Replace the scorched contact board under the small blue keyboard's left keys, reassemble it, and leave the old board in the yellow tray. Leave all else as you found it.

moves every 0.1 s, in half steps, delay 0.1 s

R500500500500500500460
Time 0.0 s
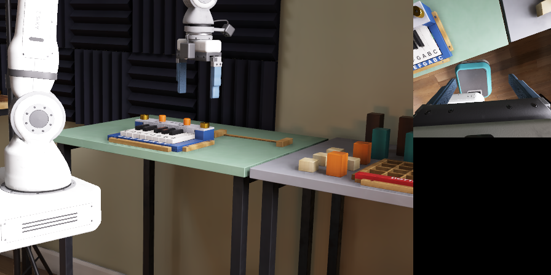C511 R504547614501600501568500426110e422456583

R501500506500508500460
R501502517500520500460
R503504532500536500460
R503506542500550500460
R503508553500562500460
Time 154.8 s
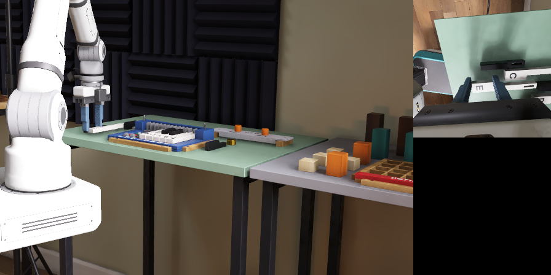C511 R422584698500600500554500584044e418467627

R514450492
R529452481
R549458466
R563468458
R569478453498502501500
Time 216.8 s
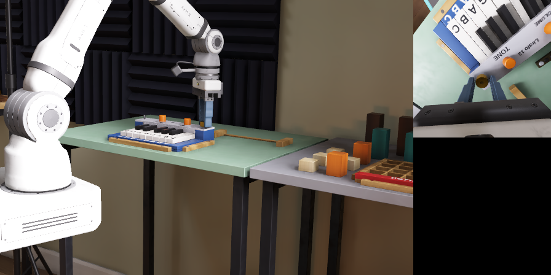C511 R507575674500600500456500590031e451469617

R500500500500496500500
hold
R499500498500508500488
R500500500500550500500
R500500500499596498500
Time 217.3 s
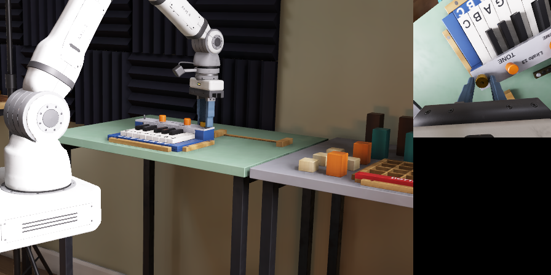C511 R507575674500600500447500585028e451469617

R500500500499616498500
R500500500500620500500
R501500502500622500500
R501500502497622499500
R501500502499620498500
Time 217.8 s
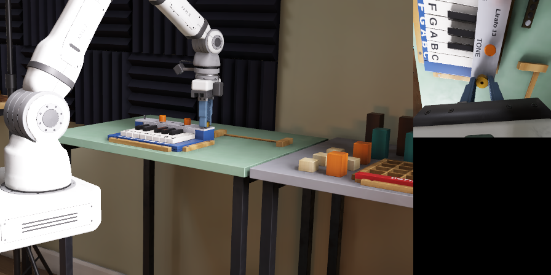C511 R507575674500600500544500590025e451469616

R501500502500620500500
R501500502500622500500
R501500502499622498500
R502500504499620498500
R502500504499620498500
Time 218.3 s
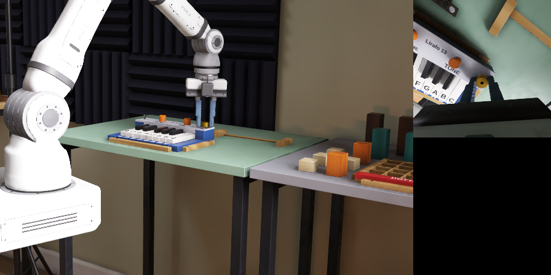C511 R507575674500600500600500499025e451469617

R502500504501622497500
R503500503501622497500
R503500503499620498500
R503500503499620498500
R503500501499620498500
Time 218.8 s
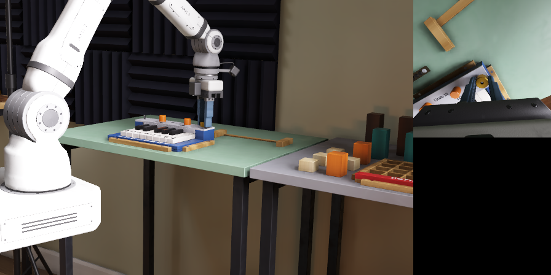C511 R507575674499600500543500410025e452469617

R503500501499622498500
R503500501499622498500
R504500500498620496500
R504500500499620498500
R503500501499620498500
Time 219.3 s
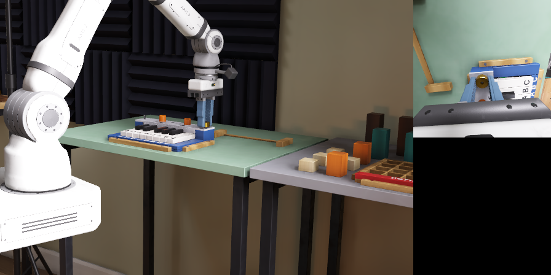C511 R507576674500600500437500422025e451469617

R502500499499622498500
R502500499499622498500
R502500499499620498500
R502500499499612498510
R502500499499572498507
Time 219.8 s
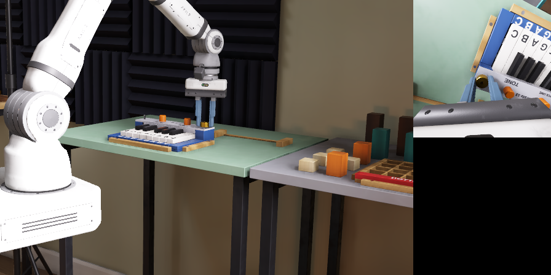C511 R507576674500600500403500522025e452469617

hold
hold
R498498501500492500500
R500498500500450500500
R500500500500406500500
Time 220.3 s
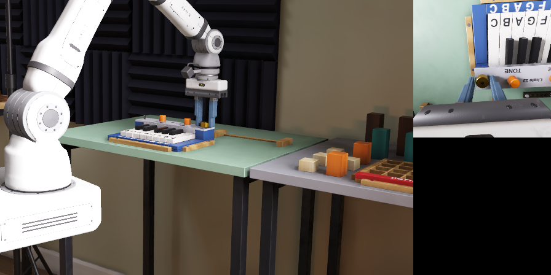C511 R507576674500600500413500550032e452469617

R500500500500384500500
R500500500501380502500
R500500500501378502500
R500500500500378500500
R499500498500380500500
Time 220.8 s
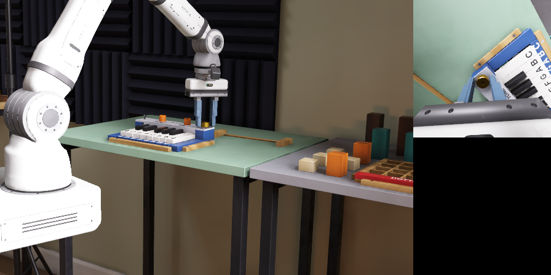C511 R507576674500600500411500454032e452469617

R499498498501380502500
R500498500501380502500
R500500500500380500500
R500500500500378500500
R500500500500378500500
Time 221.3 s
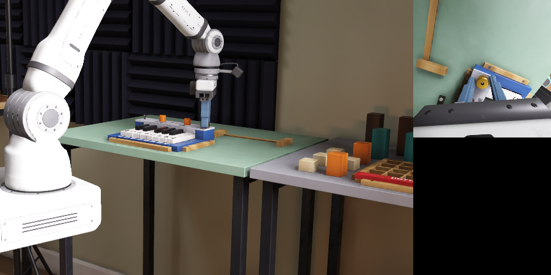C511 R507576674500600500503500400032e451469617

R500500500501380502500
R498500501501380502500
R500500500500380500500
R500498500500378500500
R500498500500378500500
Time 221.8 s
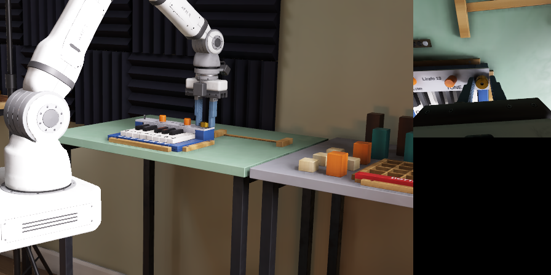C511 R507576674500600500591500459032e452469617

R500500500501380502500
R500500500501380502500
R500500500500380500500
R499500498500380500500
R499500498500378500500
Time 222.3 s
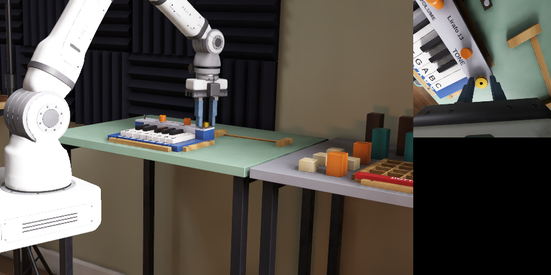C511 R507576674499600500583500556032e452469617

R500500500501378502500
R500498500501380502500
R500498500501380502500
R500500500502388499500
R500500500502428499500
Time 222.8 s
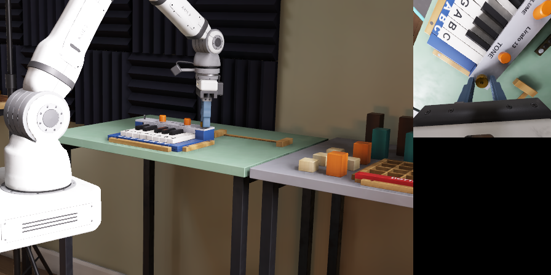C511 R507575674499600500475500597032e452469617

hold
hold
hold
R500500500500550500488
R500500500500600500500
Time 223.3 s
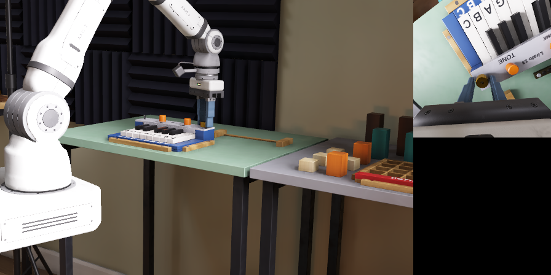C511 R507575674500600500446500584032e451469617

R500500500500620500500
R500500500498620501500
R498500501497620499500
R499500503499620498500
R499500503499620498494
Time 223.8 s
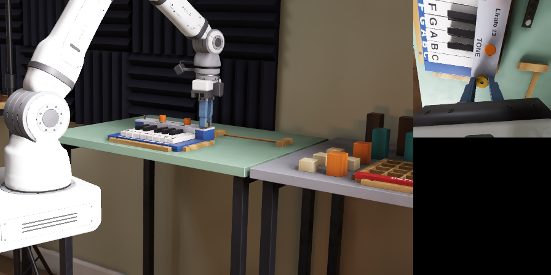C511 R507576674500600500544500590025e452469617

R499500503500622500500
R499500503500622500500
R502500504499620498500
R502500504499620498500
R502500504501622497500
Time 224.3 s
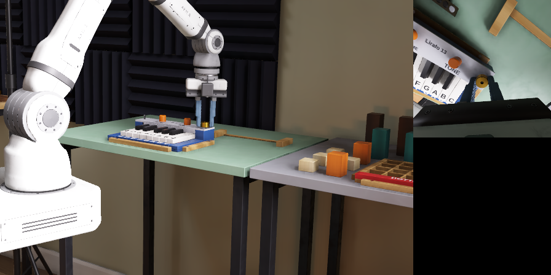C511 R507576674499600500600501499025e452469617

R502500504501622497500
R503500503499620498500
R503500503499620498500
R503500503499620498500
R503500503498622496500
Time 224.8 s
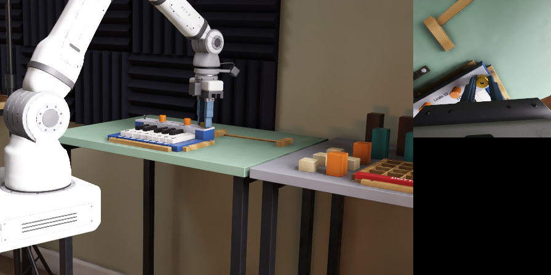C511 R507576674499600500553500415025e452469617

R505500502498622496500
R504500500498620496500
R504500500499620498500
R504500500499620498500
R504500500499622498500
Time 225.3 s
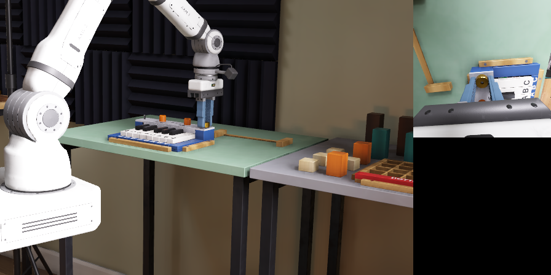C511 R507576674499600500437500422025e452469617

R504500498499622498500
R502500499498620496500
R502500499497620497500
R502500499497612499510
R502500499500572500506
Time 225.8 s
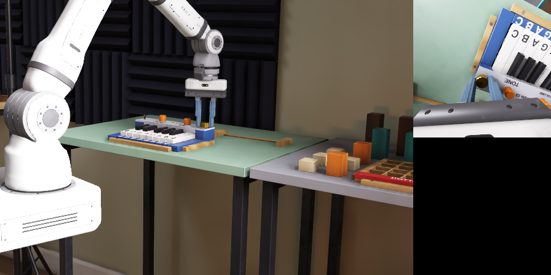C511 R507576674500600500403500522025e452469617

hold
hold
R500500500499492498500
R500498500500450500500
R498498501500406500500
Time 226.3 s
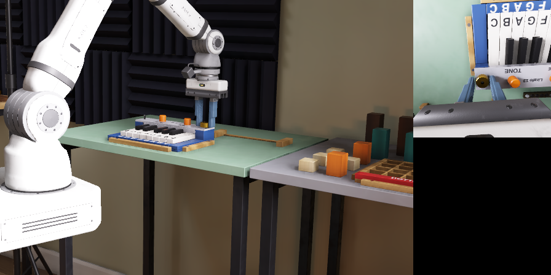C511 R508576674500600500413500550031e452470617

R500500500500384500500
R499500498501380502500
R499500498501378502500
R500500500501378502500
R500500500500380500500
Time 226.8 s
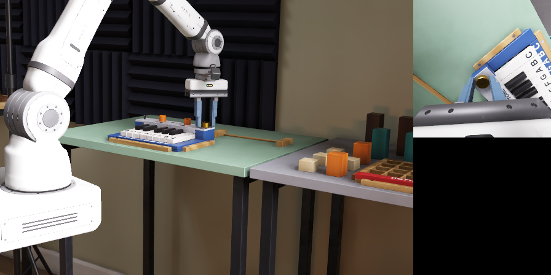C511 R507576674500600500411500454031e452469617

R500500500500380500500
R498498501501380502500
R500498500501380502500
R502500499501378502500
R500500500500378500500
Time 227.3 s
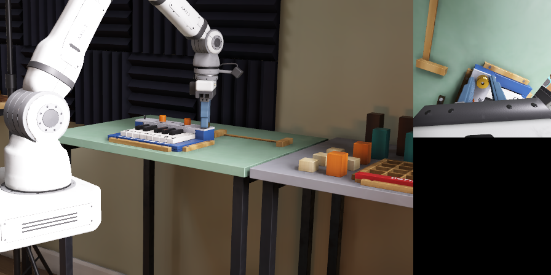C511 R507576674500600500503500400031e452469617

R500500500500380500500
R500500500500380500500
R500500500501380502500
R498500501501378502500
R500498500500378500500
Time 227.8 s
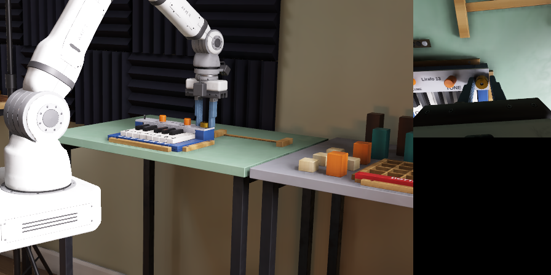C511 R507576674500600500591500459031e452469617

R499498498500380500500
R500500500500380500500
R500500500501380502500
R500500500501380502500
R500500500500378500500
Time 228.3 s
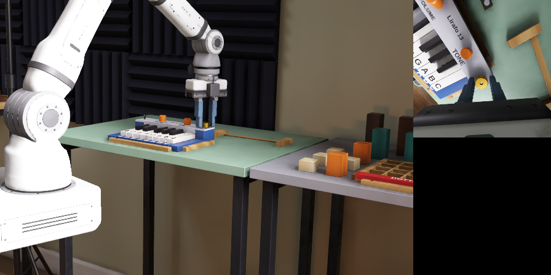C511 R507576674500600500576500565031e452469617

R500500500500378500500
R500500500501380502500
R499500498501380502500
R499498498501388502500
R500498500502428499500
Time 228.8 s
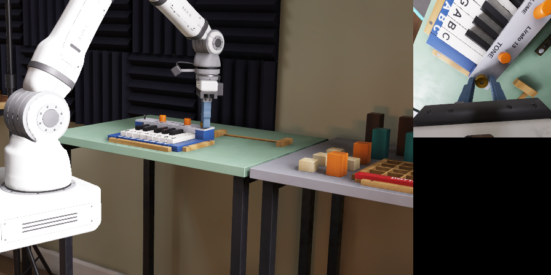C511 R507576674499600500475500597031e452470617

hold
R500500500500496500500
hold
hold
R500500500500550500488
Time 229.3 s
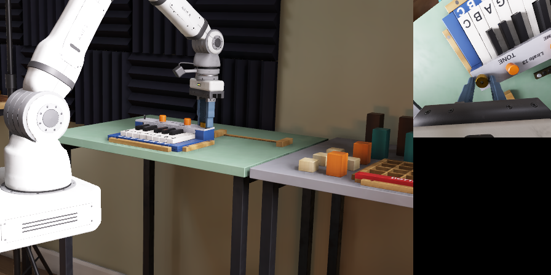C511 R507576674500600500446500584031e452469617

R500500500500600500500
R500500500499620498500
R499500498499620498500
R498498501499620498500
R499498503500622500500
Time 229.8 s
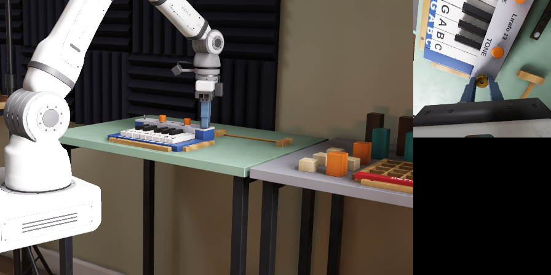C511 R507576674500600500523500597024e452469617

R499498503500622500500
R499500503499620498500
R501500502499620498500
R502500504500620500500
R502500504500622500500
